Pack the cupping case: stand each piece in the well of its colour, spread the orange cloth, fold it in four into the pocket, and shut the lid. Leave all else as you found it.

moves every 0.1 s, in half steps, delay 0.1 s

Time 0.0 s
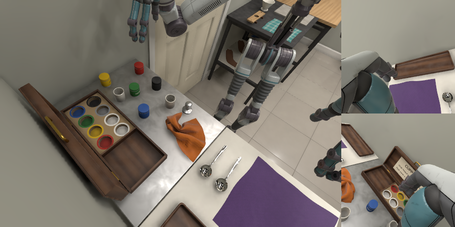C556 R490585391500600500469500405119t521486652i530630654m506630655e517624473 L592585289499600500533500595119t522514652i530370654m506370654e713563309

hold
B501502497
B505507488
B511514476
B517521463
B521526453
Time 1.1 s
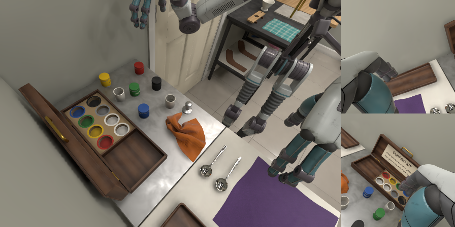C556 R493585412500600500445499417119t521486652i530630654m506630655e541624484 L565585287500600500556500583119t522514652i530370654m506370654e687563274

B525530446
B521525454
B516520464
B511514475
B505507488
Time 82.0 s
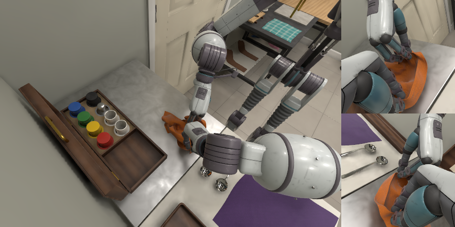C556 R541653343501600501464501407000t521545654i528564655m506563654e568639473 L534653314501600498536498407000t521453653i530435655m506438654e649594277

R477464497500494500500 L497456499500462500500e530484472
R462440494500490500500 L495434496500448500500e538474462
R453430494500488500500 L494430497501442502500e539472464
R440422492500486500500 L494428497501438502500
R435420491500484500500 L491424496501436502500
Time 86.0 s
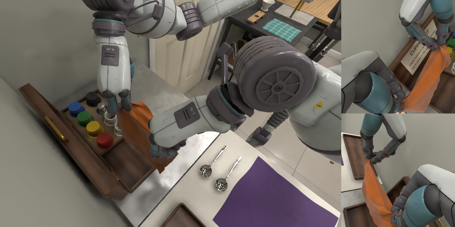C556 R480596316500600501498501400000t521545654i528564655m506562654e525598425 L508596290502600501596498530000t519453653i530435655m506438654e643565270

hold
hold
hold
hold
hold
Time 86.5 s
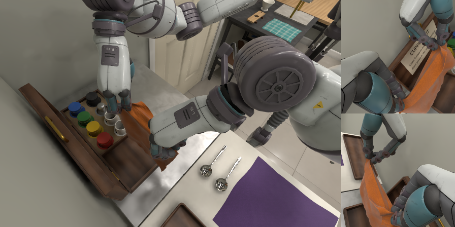C556 R480596316500600501498501400000t521545654i528564655m506562654e525598425 L508596290502600501596498530000t519453653i530435655m506438654e643565270

hold
hold
hold
hold
hold
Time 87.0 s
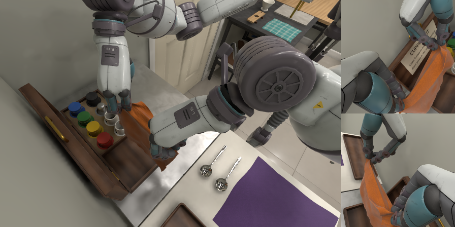C556 R480596316500600501498501400000t521545654i528564655m506562654e525598425 L508596290502600501596498530000t519453653i530435655m506438654e643565270

hold
hold
hold
hold
hold
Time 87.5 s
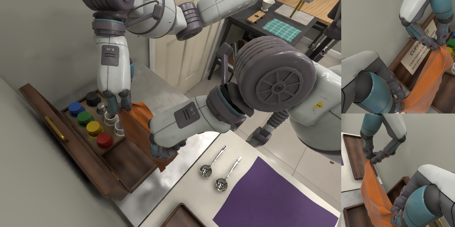C556 R480596316500600501498501400000t521545654i528564655m506562654e525598425 L508596290502600501596498530000t519453653i530435655m506438654e643565270

hold
R507522508 L506520506
R513544515 L515544514
R524570530 L527572528
R534574540501498502500 L539576540
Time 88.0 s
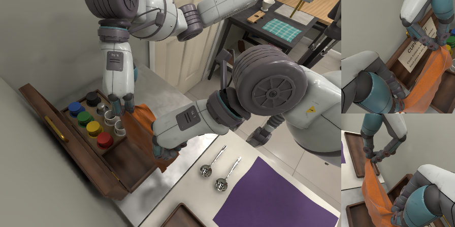C556 R482604319500600501498501400000t521545654i528564655m506562654e527603430 L511604292502600501595498530000t519453653i530435655m506438654e645570270

R547564554 L551564554e537538488
R557548564e531548575 L561548562
R563534570 L564534569
R565536571 L566536568
R561544567 L563546566
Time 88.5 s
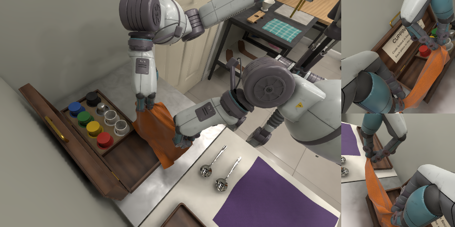C556 R496616335499600501499501400000t521545654i528564655m506562654e535614450 L525616308501600500595499530000t519453653i530435655m506438654e655579267

R555552561 L556552558
R547560551 L548560553e524536502
R543566547 L543566547e521536504
R538570543 L539572540e521538509
R537574541 L538574538e522542510
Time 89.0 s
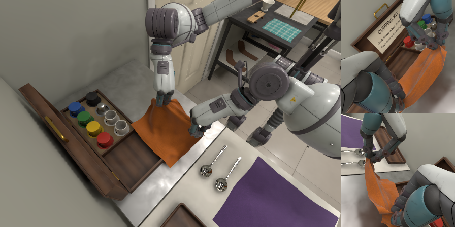C556 R508632348499600501499501400000t521545654i528564655m506562654e545621469 L537632321501600500595499530000t519453653i530435655m506438654e661589268

R535574538 L536574539
R534576540502500499500 L536576539
R533570539 L535570538
R532562537 L534560536
R534558536 L534558536e518530511
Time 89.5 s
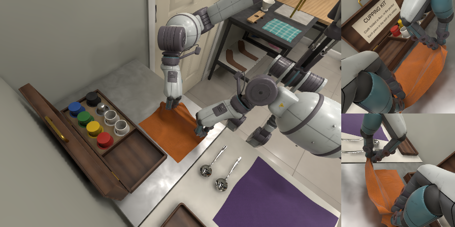C556 R517650358500600502499502400000t521545654i528564655m506562654e555626483 L546649330501600501595498530000t520453653i530435655m506438654e667600272

R532554537 L533554534
R527552531e540512535 L529552527
R519548521e533514522 L521550520
R509544508 L509544508
R500540500 L502540499
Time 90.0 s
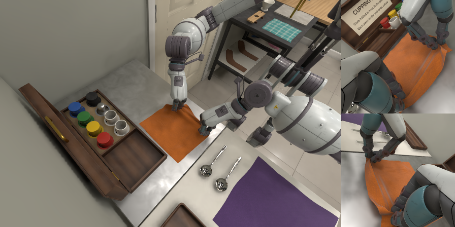C556 R523662364500600502499502400000t521545654i528564655m506562654e564629491 L552662337502600501595498530000t520453653i530435655m506438654e671607275

R495520496 L496520493
R496508498
L500504500
hold
hold
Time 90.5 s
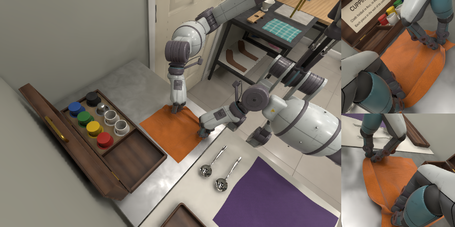C556 R523665364500600502499502400000t520545654i528564655m506562654e565629490 L552665336501600501595498530000t519453653i530435655m506437654e671608275

R498502501497500499500t503521493i501486495 L499504498498500501500
R499502503488500500500t502514495i501494497m500501499 L502504499496502509500t503490496i500506497m500499499
R500502504479500500500t501501498i501510501m500511500 L505504502492502518500t502502499i500493500m500490500
R503504510473500501500t500494499i500514500m500515501 L511504503491500526500t502509500i500486500m500485500
R502504512473500501500t501491499i500517500m500515501 L514504504491500526500t502511501i500486500m500486501
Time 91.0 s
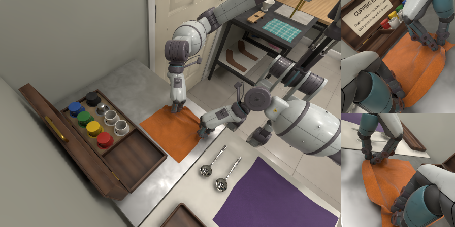C556 R523665364500600490499490400003t521547653i530569656m506570654e570631495 L552665336491600497595510529002t520452652i530430655m506429654e676611276

R506502522475500500500t501488501i500511499m500508501 L519502510493500525500t501513502
R508502530479500500500t501489501i500504499 L528504514493500520500t501512502i500497500m500498501
R512504537487500501500t501491501 L538504518t500511502
R515506540i500499500 L540504519t500512502i500501500
R518508540t500492502 L539506519t500512502
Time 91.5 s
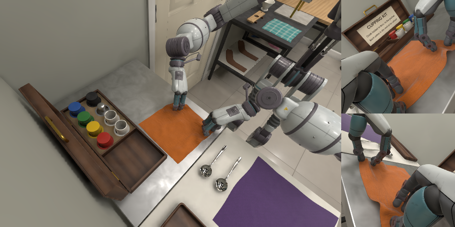C556 R525664371499597476499476403019t522539652i530579654m506578655e580630505 L559664339477597493593524529018t522460652i530421655m505422655e686617277

R517510539 L537506520
R517512530t500492502 L530506520500500500500t500510502
R515512519 L521508516
Rt500490503
Rt501489503
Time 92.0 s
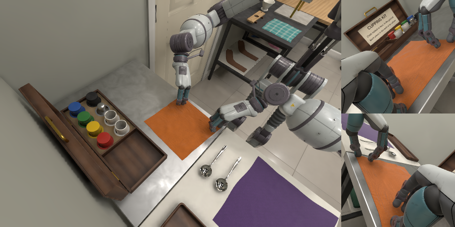C556 R528664377499597476499476403018t521541652i530578655m506578655e584628511 L565664343477597493593524529020t522462652i530422655m506422655e690619278

R501510502
R501512502t501488503 Lt500510503
Rt501487503i500501500m500501500 Lt499511503i500499500m500498500
R498500497502512496500t501482503i500504500m500504500 L495498498501496497500t499515502i500495500m500495499
R493484492509528495500t501476502i500508500m500508500 L489482493503488494500t499520501i500492500m500492499
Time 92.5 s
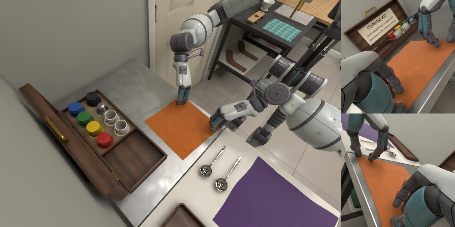C556 R529664377499597477496477403021t521538653i530580655m506579655e584628511 L565663343478597493593523530023t522464654i530420655m505420655e690619278

R481474479515544494500t501473501i500510500m500510500e508534461 L468472479506478487500t500524500i500490500m500490500e447492507
R468470463517554493500t500482499i500511500m500511500e501550428 L442468462510468481500t500515499i500489500m500489500e420486513
R458476450518560492500t499499499e489558400 L423476449510464478500t500501499e406486521
R451488445520562491500t499508499e478558384 L419486447510464478500t500493499e408488524
R451492445519556494500e471548381 L430492454508470482500e422490524
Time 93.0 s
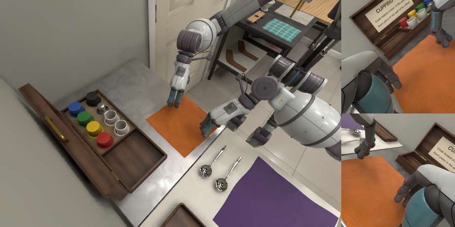C556 R520658369500600492452493412056t521517654i530593655m505593655e583639492 L552658334495600498584506554055t521482653i530407655m505407654e672617282

R457492453518548495500t500506499 L446492466506476487500e440490520
R472492467512534498500 L470496480503486494500t500498500
L489498493501494497500
R501500497
hold
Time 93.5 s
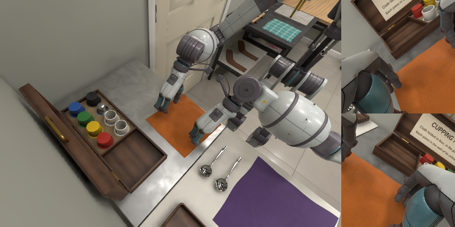C556 R514657362502600501432502426050t522523653i530593655m505593655e579644476 L545657329502600501577498563051t521478653i530407655m505407654e663615285

hold
R499518503500498500500 L500518504
R501534506 L501534511
R503542510500496500500 L503544514501498502500
R503534510 L503536514499498503500
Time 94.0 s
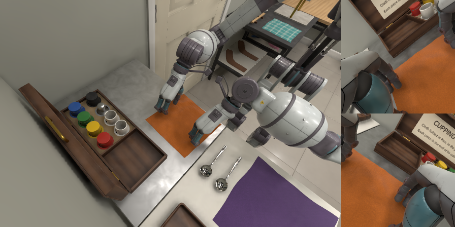C556 R514662363502600501434502425050t522523653i530593655m505593655e581644478 L545662331501600501577498563051t521478653i530407655m505407654e664618286

R501522506 L502524508
hold
hold
hold
Rm500501500
hold
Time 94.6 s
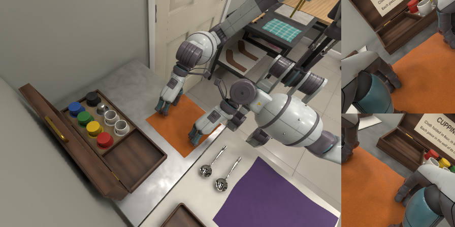C556 R515665364501600501434501425050t522523653i530593655m505593654e582644480 L545665332500600501577499564051t521478653i530407655m505407654e665619288

hold
R503502501m501501500 L501500502
hold
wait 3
R500506500 L500506500
R500508500m499500500 L500510500
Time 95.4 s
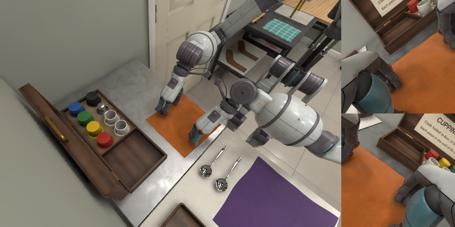C556 R515665364501600501434501425050t522523653i530593655m506594654e582644480 L545665332500600501577499564051t521478653i530407655m505407654e665620288

R500512500 L502514499
Rm499500501 L502516499
R500512500502500499500i500501500
R500514500 Lm501500501
R500514500502500499500
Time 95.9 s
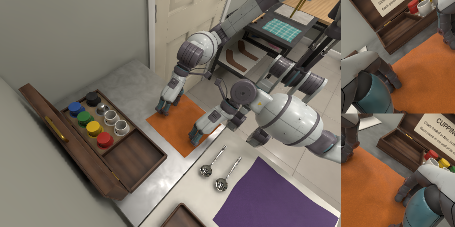C556 R515665364500600500434500425050t522523653i530593654m505593654e583645480 L545665332499600500577500564050t521477653i530406654m505407654e665620288

hold
Rm501501501 Lm500499501
Rt500499501
Ri500500501
R497512499t500502500i500497500m500497500 L499514498t500497500i500503500m500503500
R497512499t500504500i500495500m500495500 L499512498t500496500i500505500m500504500
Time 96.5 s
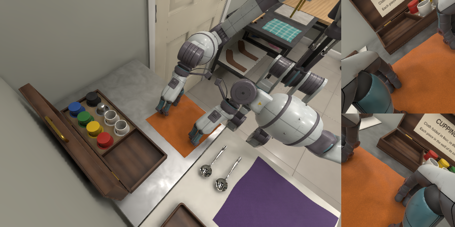C556 R515665364500600500434499425049t522524653i530593655m506593654e583645480 L546665332499600500577500564050t521477653i530406654m506407654e665620288

R497510499t500505500i500495500 Lm500504500
Rm500496500 Lt500496500i500505500m500504500
Rt500504500i500496500m500496500 Lt500496500i500504500m500504500
R498510501502500499500t500504500i500495500m500496500 L502510499i500504500m500504500
Rt500504500m500496500 Lt500496500i500504500m500504500
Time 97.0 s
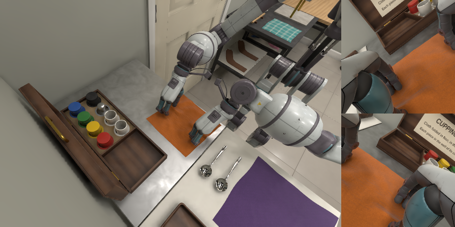C556 R515665364500600500434500425038t522528653i530588654m506586654e583645480 L545665332500600501577500564039t521473653i530413654m506414654e665620288

R500512500t500505500i500495500m500496500 L500512500t500496500i500504500m500504500
Rt500505500i500495500m500496500 L499512498t500496500i500504500
Rt500505500m500496500 Lt500496500i500504500m500504500
Rt500505500i500496500m500496500 L499514498t501495500i500503500
Rt500505499i500496500m500496500 Lt501495500i500503501m500504501
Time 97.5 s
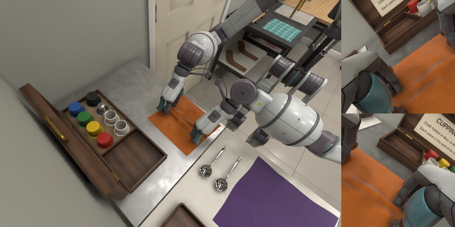C556 R515665364500600500434500425028t521533654i529582654m506580654e583645480 L545665332500600501577500564030t521469653i530418654m506420654e665620288

Rt500506499i500496500m500496500 Lt501495500i500503501m500504501
Ri500496500m500496500 Lt501495500i500504500m500504500
R498514501t500504500i500496500m500496500 Lt500495500i500505500m500505500
Ri500496500m500496500 Lt500495500i500505500m499505500
Rt500503500i500496500m500496500 L502514499t500495500i500504500
